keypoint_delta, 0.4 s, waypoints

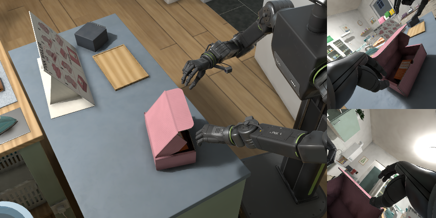R 43 1000 1006, -57 55 -61, -37 -83 -41, 47, tips 13 9 104, 20 68 105, 5 69 105, -8 34 55, -18 33 50. L 94 1071 807, -28 93 23, 88 34 -32, 10, tips 13 -27 105, 18 -50 106, 3 -50 105, -10 -51 102, -23 -53 92. Base. Camera 2089, -4 75 66, 100 5 0

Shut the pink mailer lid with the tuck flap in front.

R490480456489503519483514527t500501500i500499500m500499500r500500500l500500500 L444479453509496520520499524t500498500i500500499m501500500r500500500l500500500 B500500500
